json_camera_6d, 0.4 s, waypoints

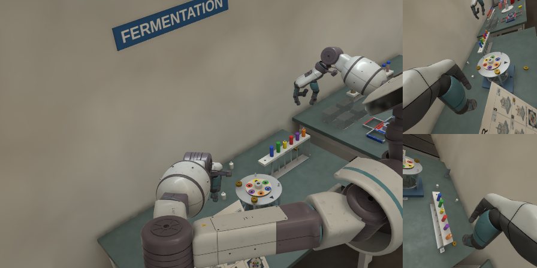R 498 -156 2021, 11 82 56, -99 2 16, 23, tips 22 27 153, 22 89 155, 9 54 93. L 56 217 1562, 12 83 55, -18 56 -81, 18, tips 21 -31 153, 23 -85 155, 9 -54 93. Base. Camera 1378, -12 -82 -55
{"right": {"position": [0.498, -0.156, 2.021], "rotation": [-0.122, 0.568, -0.814, -0.986, 0.023, 0.164], "gripper": 0.023, "thumb": [0.022, 0.027, 0.153], "index": [0.022, 0.089, 0.155], "middle": [0.009, 0.054, 0.093]}, "left": {"position": [0.056, 0.217, 1.562], "rotation": [0.977, -0.001, -0.212, -0.175, 0.561, -0.809], "gripper": 0.018, "thumb": [0.021, -0.031, 0.153], "index": [0.023, -0.085, 0.155], "middle": [0.009, -0.054, 0.093]}, "base": [0.000, 0.000, 0.000]}

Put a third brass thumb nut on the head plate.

{"right": {"position": [0.496, -0.156, 2.022], "rotation": [-0.122, 0.568, -0.814, -0.986, 0.024, 0.165], "gripper": 0.023, "thumb": [0.021, 0.027, 0.153], "index": [0.022, 0.089, 0.155], "middle": [0.008, 0.054, 0.093]}, "left": {"position": [0.054, 0.217, 1.563], "rotation": [0.977, -0.002, -0.213, -0.175, 0.561, -0.809], "gripper": 0.018, "thumb": [0.021, -0.031, 0.153], "index": [0.023, -0.085, 0.155], "middle": [0.009, -0.054, 0.093]}, "base": [-0.005, -0.015, 0.000]}
